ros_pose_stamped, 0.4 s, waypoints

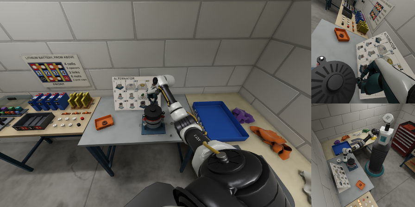R 587 -425 184, -1 -1 -100, 91 41 -1, 3, tips 15 34 125, 16 61 125, 6 43 74, -10 40 65, -21 39 59. Base. Head -37 41. Camera 59 -57 733, 60 -45 -66, -60 -80 0
pose: {position: {x: 0.5865, y: -0.4246, z: 0.1840}, orientation: {x: 0.542, y: 0.840, z: -0.006, w: 0.001}}
gripper: {position: 0.0034}
thumb: {thumb_x: 0.0149, thumb_y: 0.0337, thumb_z: 0.1245}
index: {index_x: 0.0155, index_y: 0.0607, index_z: 0.1254}
middle: {middle_x: 0.0061, middle_y: 0.0434, middle_z: 0.0738}
ring: {ring_x: -0.0096, ring_y: 0.0404, ring_z: 0.0650}
little: {little_x: -0.0215, little_y: 0.0391, little_z: 0.0592}
base: {forward: 0.0000, left: 0.0000, turn_left: 0.000}
head: {pan: -0.647, tilt: 0.722}

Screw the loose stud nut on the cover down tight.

pose: {position: {x: 0.5873, y: -0.4238, z: 0.1847}, orientation: {x: 0.600, y: 0.800, z: -0.001, w: 0.000}}
gripper: {position: 0.0003}
thumb: {thumb_x: 0.0160, thumb_y: 0.0445, thumb_z: 0.1210}
index: {index_x: 0.0166, index_y: 0.0512, index_z: 0.1227}
middle: {middle_x: 0.0060, middle_y: 0.0434, middle_z: 0.0714}
ring: {ring_x: -0.0096, ring_y: 0.0405, ring_z: 0.0637}
little: {little_x: -0.0215, little_y: 0.0393, little_z: 0.0578}
base: {forward: -0.0001, left: -0.0001, turn_left: 0.000}
